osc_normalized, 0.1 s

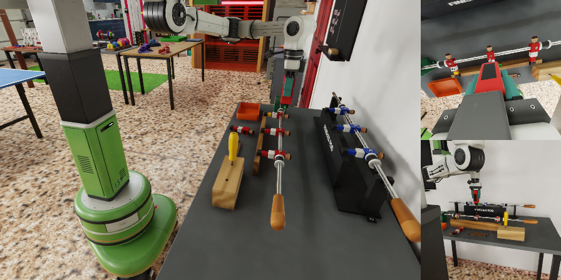R 753 144 1080, 0 0 -100, 0 -100 0, 46. Base. Camera 693 -782 1366, -23 83 -50, 96 26 0

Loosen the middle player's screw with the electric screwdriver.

[0.000, 0.000, 0.000, 0.000, 0.000, 0.000, 0.22, 0.000, 0.000, 0.000]
